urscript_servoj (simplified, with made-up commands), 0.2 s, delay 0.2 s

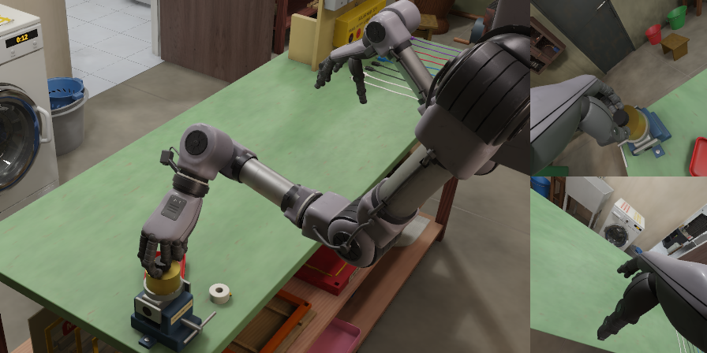R joints 17 1 113 1 -92 1, 531 -276 287, 0 0 -100, 100 0 0, 96, tips 15 -12 123, 26 105 124, 5 106 125, -16 106 122, -40 102 103. L joints 21 -7 76 -43 -100 92, 500 325 168, 0 0 -100, 10 -99 0, 33, tips 15 -23 124, 23 -70 125, 5 -71 125, -11 -40 65, -27 -38 59. Torso joints 658. Base. Camera -201 990 987, 50 -67 -55, -78 -62 6
right: servoj([0.2906, 0.0232, 1.9679, 0.0222, -1.6128, 0.0093])
right: rq_move(0)
right: set_thumb([0.015, -0.012, 0.123])
right: set_index([0.026, 0.105, 0.124])
right: set_middle([0.005, 0.106, 0.125])
right: set_ring([-0.016, 0.106, 0.122])
right: set_little([-0.040, 0.102, 0.103])
left: servoj([0.3597, -0.1170, 1.3213, -0.7574, -1.7420, 1.6060])
left: rq_move(167)
left: set_thumb([0.015, -0.023, 0.124])
left: set_index([0.023, -0.070, 0.125])
left: set_middle([0.005, -0.071, 0.125])
left: set_ring([-0.011, -0.040, 0.065])
left: set_little([-0.027, -0.038, 0.059])
set_torso([0.658])
set_base([0.000, 0.000, 0.0000])

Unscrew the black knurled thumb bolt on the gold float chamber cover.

right: servoj([0.2902, 0.0224, 1.9682, 0.0212, -1.6122, 0.0089])
left: servoj([0.1269, -0.0450, 1.6818, -0.4878, -1.3329, 0.7624])
left: set_index([0.022, -0.070, 0.125])
left: set_ring([-0.011, -0.040, 0.066])
left: set_little([-0.027, -0.038, 0.058])
set_base([0.000, 0.000, 0.0001])
